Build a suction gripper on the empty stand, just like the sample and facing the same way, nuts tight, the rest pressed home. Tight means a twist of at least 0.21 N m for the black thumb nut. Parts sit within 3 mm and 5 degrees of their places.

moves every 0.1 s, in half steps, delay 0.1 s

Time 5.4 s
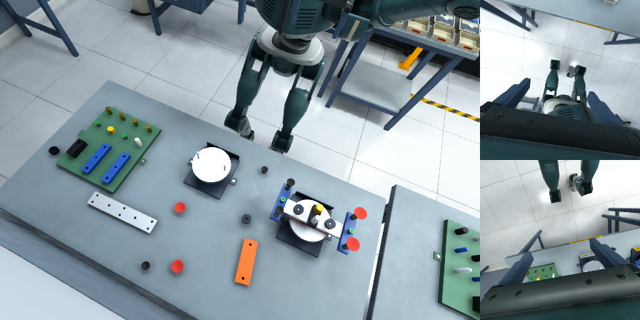C563 R494613420501600499590499457110e443570475 L555609406499600500410499543110e626569385

hold
R500494500 L500494500
R500480500e500482500 L500480500e500482500
R500466500e500464500 L500466500e500464500
R500464500e500458500 L500464500e500458500
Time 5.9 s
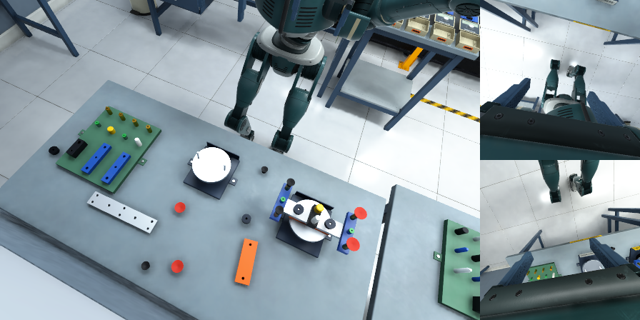C563 R493609420501600500590499457110e443568475 L555606406499600500410499543110e626568385

R500472500e500470500 L500474500e500470500
Re500486500 L500488500e500486500
hold
hold
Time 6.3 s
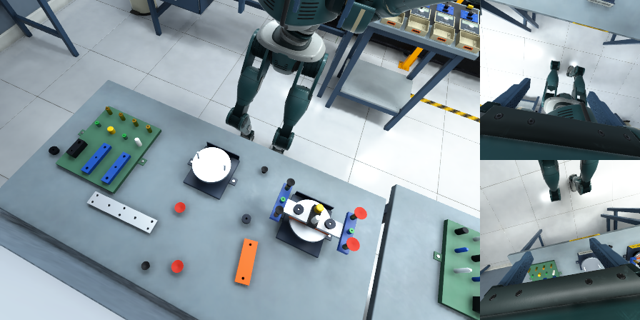C563 R494605420501600499590499457110e443562475 L555601406499600500410499543110e626561385

L500498500
hold
hold
L499500496500496500500
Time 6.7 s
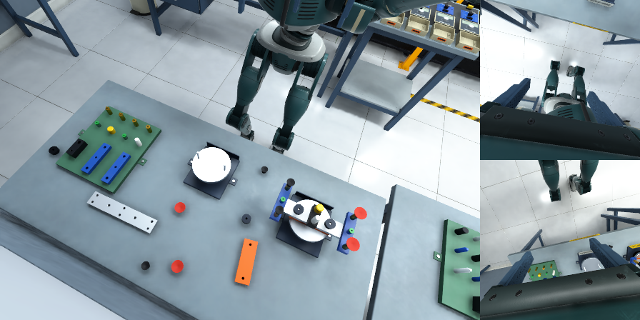C563 R493605420501600499590499457110e443562475 L555601406499600500410499543110e626561385

L499504484502488503500e505514490
L500508464503474508500e513532480
L502512444504460509500e519546474
L508520428505446508500e525556472
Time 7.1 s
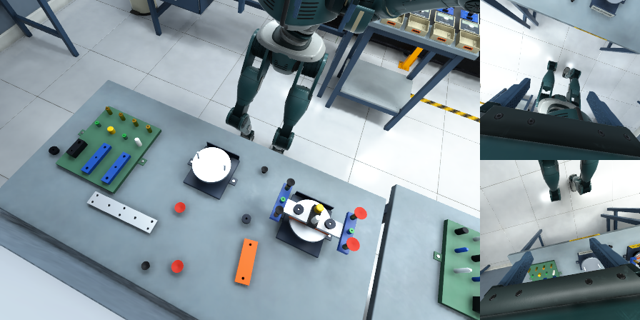C563 R493605420501600499590499457110e443562475 L555602401495600501405495530110e628564383

L514530415505434508500e533566474
L522540402507424507500e540576477
L537552395509416506500e544584483
L550564394508408502500e551584493
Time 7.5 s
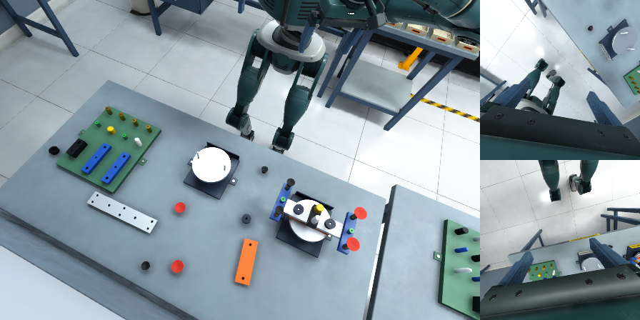C563 R493605420501600499590499457110e443562475 L558610381488599503403489477110e634579377

L565572398508406497500e550578503
L576574408507408493500e548568512
L585576421505412490500e548562519
L586570437503420486500e543550522
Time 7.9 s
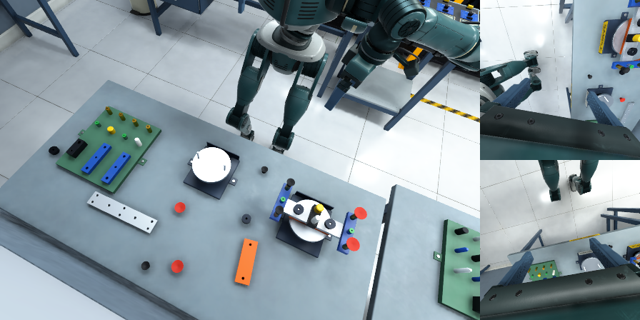C563 R493605420501600499590499457110e443562475 L573626359489599501441495419110e645596377

L579560453501432487500e536540522
L566546466500448488500e526528519
L546532479501464490500
L524516489500482493500
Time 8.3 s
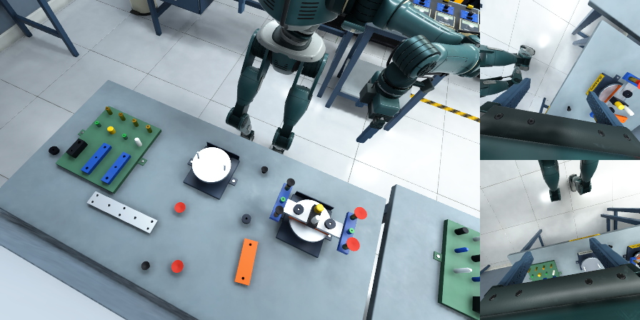C563 R494605420501600499590499457110e443562475 L589638349498600500484500401110e654605382

hold
L502500499
L500500500
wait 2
R494500494499504498500
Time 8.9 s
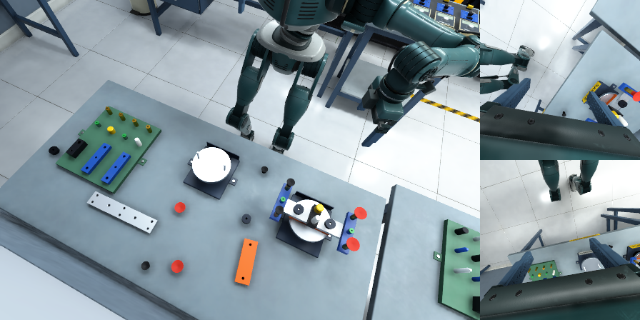C563 R494605420501600499590499457110e443562475 L591639348500600500489500401110e655606382

R482498480496514498500e490516495
R464498464494526494500e482530490
R445502448492538491500e474542489 L500500500
R424508438491550489500e467552490
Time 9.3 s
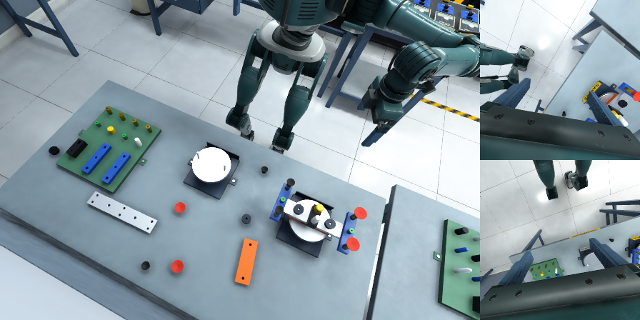C563 R490604416503600497585496448110e441565474 L591639348500600500489500401110e655606382

R401516436491562489500e465562494
R378528441493572490500e466570498
R359544451499580491500e466576503
R345560467503586493500e469576508
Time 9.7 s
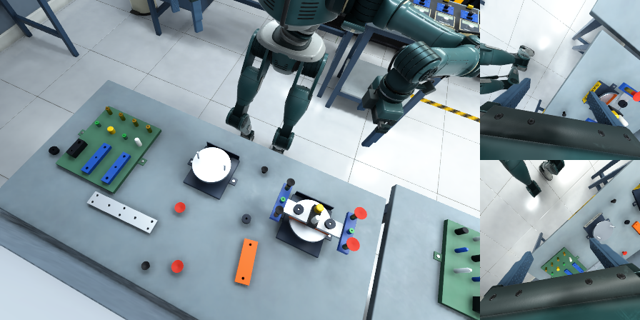C563 R468608402508599488553486416110e433578473 L591639348500600500489500401110e655606383

R339574488507588496500e474574515
R341582513511586498500e478570521
R353584531513580501500e482564524
R374578544515572505500e487550528
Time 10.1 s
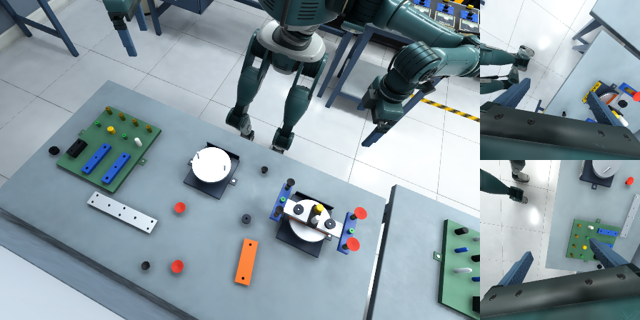C563 R434623399505599489490490401110e428594476 L591639348500600500489500401110e655606382

R397566548515560505500e491538520
R426550541512544504500e494528513
R456532528507526503500e496518512
R483512514504510502500
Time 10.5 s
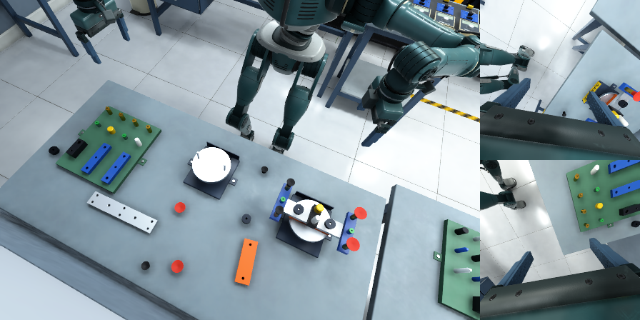C563 R411637408501600499447499415110e425604480 L591639348500600500489500401110e655606382

R495502503
R502500499500500500500
hold
R500500500
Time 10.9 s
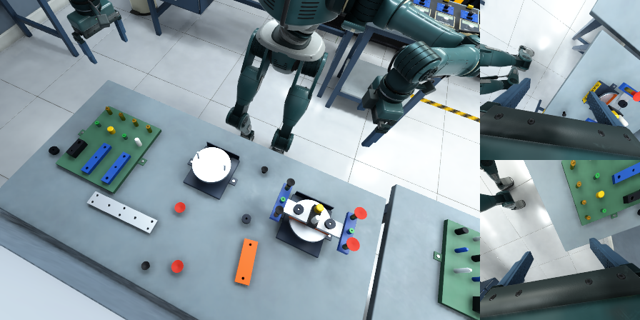C563 R409639410500600500443500418110e425605481 L591639348500600500489500401110e655606383

B504501500
B512503500
B524506500
B535509501
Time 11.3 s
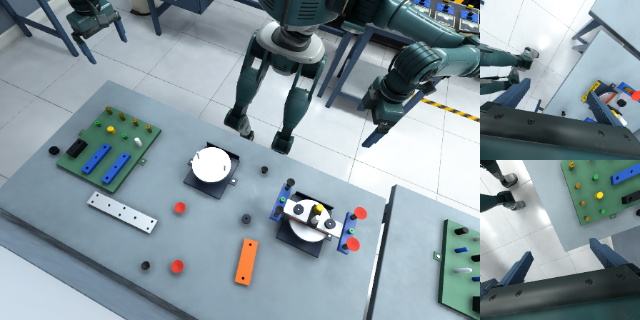C563 R408639408500600500443500418110e425605479 L591639347500600500489500401110e654606380

B544511501
B552513500
B557515500
B561516501
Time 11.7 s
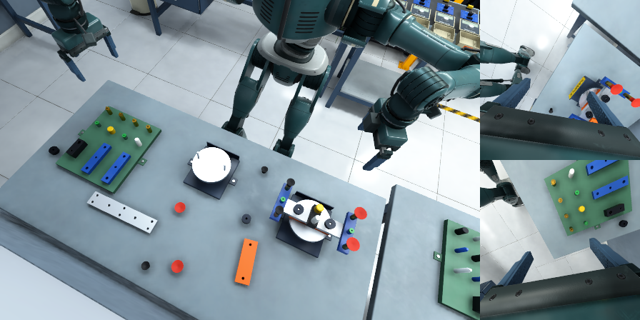C563 R404639389500600500443500418110e421605460 L587639328500600500489500401110e651606362

B562516501
B562515501
B559515501
B555514501
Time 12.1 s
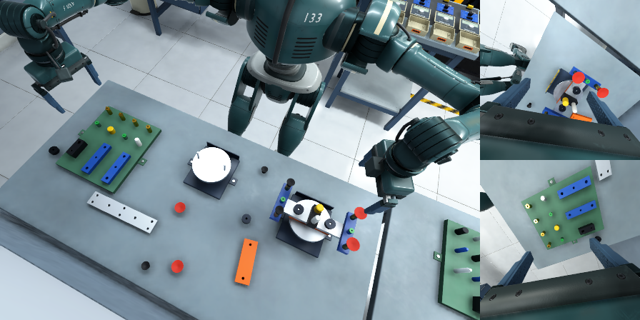C563 R399639361500600500444500417110e415605432 L582639300500600500489500401110e645606335

B549512500
B540510500
B530508500
B520505500
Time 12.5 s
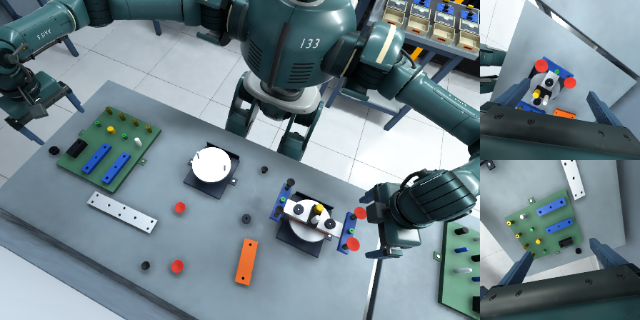C563 R394639338500600500444500417110e411605409 L577639278500600500490500401110e641606312

B509502500
hold
hold
hold
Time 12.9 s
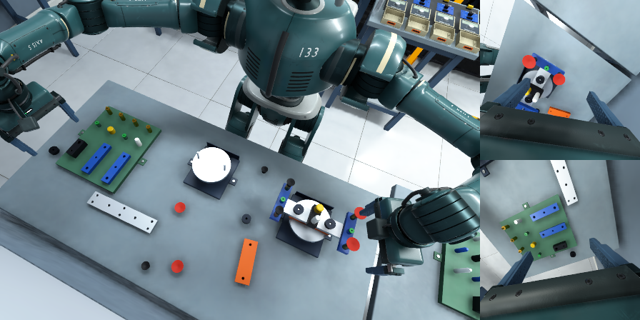C563 R393639333500600500444500417110e410605404 L576639272500600500490500401110e640606307

hold
hold
hold
hold
E488510
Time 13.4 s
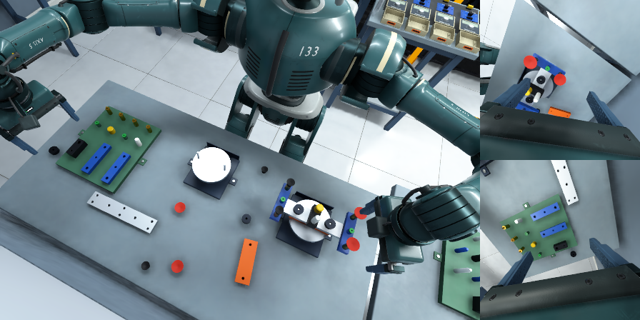C563 R393639333500600500444500417110e410605404 L576639273500600500490500401110e640606307

E467526
E449539
E450538
hold
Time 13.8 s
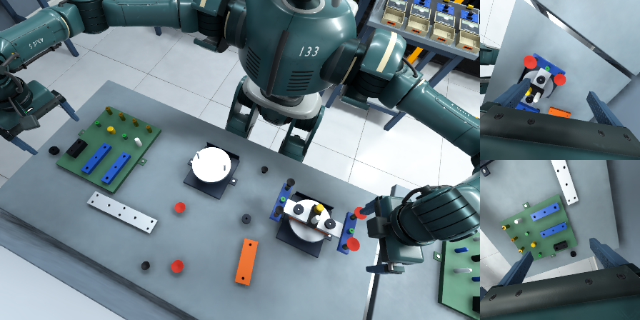C563 R393639333500600500444500417110e410605404 L576639273500600500490500401110e640606307

hold
hold
hold
hold
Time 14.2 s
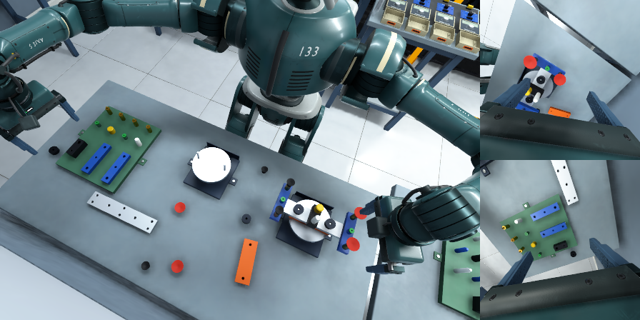C563 R393639333500600500444500417110e410605404 L576639273500600500490500401110e640606307

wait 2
R517498491500504500500
R537500480499510499460
R561510467497518497460
R579522457497522497460
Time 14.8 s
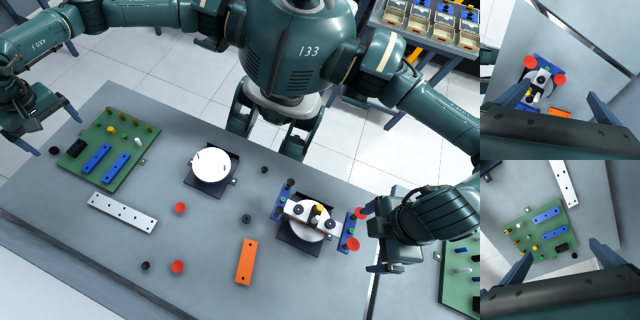C563 R397639331501600500441500419104e410605403 L576639273500600500490500401110e640606307

R589530453497524497460
R590532451497526497467
R593530451496526496500
R593530451494526497500
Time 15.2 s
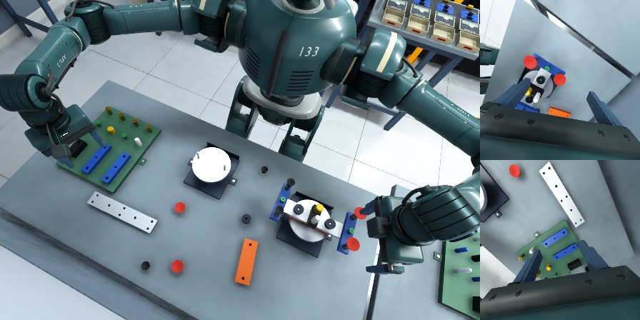C563 R416645321503600497427500432068e411607396 L576639273500600500490500401110e640606307

R592530450494526497500
R590532451494524497500
R590532451494524497500e522510449
R590532451496526499500e528510443
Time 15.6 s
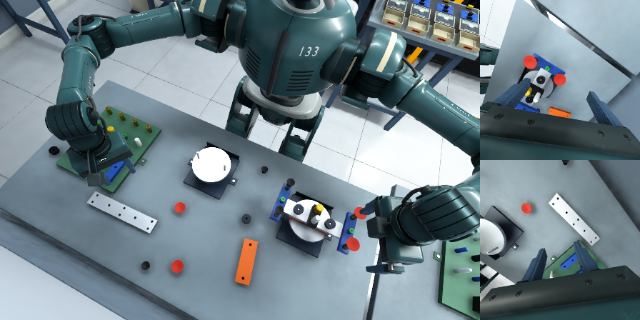C563 R436652310504600493415500447053e415611386 L576639273500600500490500401110e640606307

R592530450496526499500e532510442
R590530448494526497500
R589530450493526499500
R590532451493526499500
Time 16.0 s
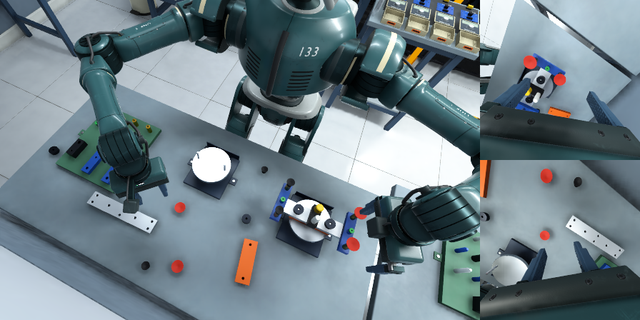C563 R459660298504599488406500467053e424614370 L576639273500600500490500401110e640606307

R590532451493526499500
R590532451494526500500
R590530451494524500500
R590530451493524499500
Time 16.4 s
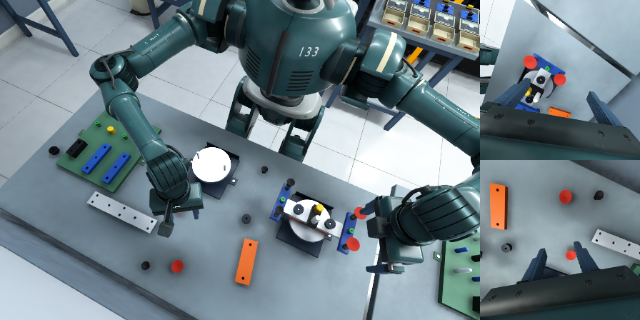C563 R479666287502599484401500486053e437617357 L576639273500600500490500401110e640606307

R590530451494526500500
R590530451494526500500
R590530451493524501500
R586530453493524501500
